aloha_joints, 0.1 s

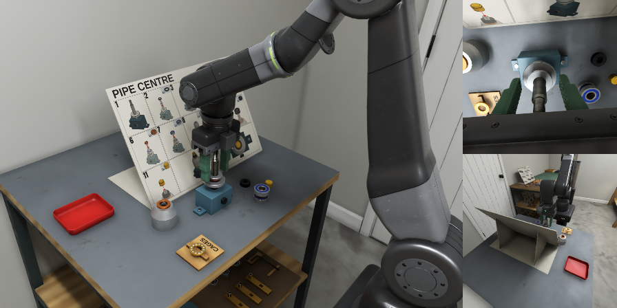R joints -9 31 90 0 59 8, 527 5 100, 0 0 -100, 1 -100 0, 53. Torso joints 419. Base. Camera 12 556 598, 56 -65 -51, -74 -67 5
[-0.150, 0.544, 1.573, 0.002, 1.022, 0.140, 0.48, 0.419, 0.000, 0.000, 0.000]

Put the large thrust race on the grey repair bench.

[-0.150, 0.544, 1.573, 0.002, 1.022, 0.140, 0.12, 0.419, 0.000, 0.000, 0.000]
